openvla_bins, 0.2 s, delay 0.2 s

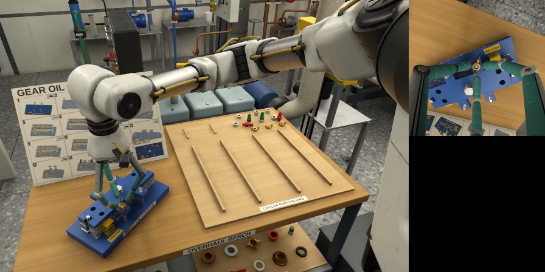R -203 151 699, -1 82 57, -99 8 -12, 23, tips 0 -18 200, 15 9 199, -16 9 199. Base. Camera 1483, 1 -83 -56

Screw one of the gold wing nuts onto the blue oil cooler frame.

129 128 130 129 57 79 34 128 128 128 128 128 128 128 128 128 128 128 128
